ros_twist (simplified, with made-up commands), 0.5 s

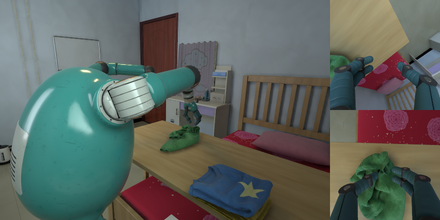R 652 19 922, 33 0 -95, 10 -99 3, 29, tips 0 -23 144, 12 23 146, -12 23 146. L 596 282 1012, 37 2 -93, 62 74 27, 53, tips 0 36 145, 12 -34 147, -12 -34 147. Base. Camera -234 -667 1273, 66 71 -24, 73 -68 1

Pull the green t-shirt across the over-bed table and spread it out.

right_twist: {linear: {x: -0.028, y: -0.016, z: 0.044}, angular: {x: -0.09, y: 0.00, z: 0.37}}
right_gripper: {position: 0.034}
right_thumb: {thumb_x: 0.000, thumb_y: 0.000, thumb_z: 0.000}
right_index: {index_x: 0.000, index_y: 0.000, index_z: 0.000}
right_middle: {middle_x: 0.000, middle_y: 0.000, middle_z: 0.000}
left_twist: {linear: {x: 0.000, y: 0.000, z: 0.000}, angular: {x: 0.00, y: 0.00, z: 0.00}}
left_gripper: {position: 0.053}
left_thumb: {thumb_x: 0.000, thumb_y: 0.000, thumb_z: 0.000}
left_index: {index_x: 0.000, index_y: 0.000, index_z: 0.000}
left_middle: {middle_x: 0.000, middle_y: 0.000, middle_z: 0.000}
cmd_vel: {linear: {x: 0.000, y: 0.000}, angular: {z: 0.000}}
